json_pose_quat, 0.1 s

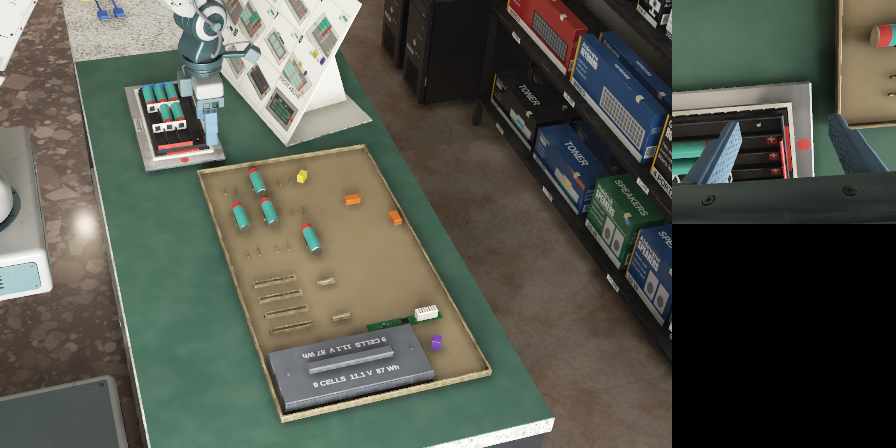R 479 160 67, 0 1 -100, -1 -100 -1, 75. Base. Camera 219 -1300 1105, 25 71 -65, 95 -30 4
{"arm": {"position": [0.479, 0.160, 0.067], "rotation": [0.006, -1.000, 0.007, -0.002], "gripper": 0.075}, "base": [0.000, 0.000, 0.000]}

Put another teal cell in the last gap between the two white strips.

{"arm": {"position": [0.505, 0.111, 0.066]}}
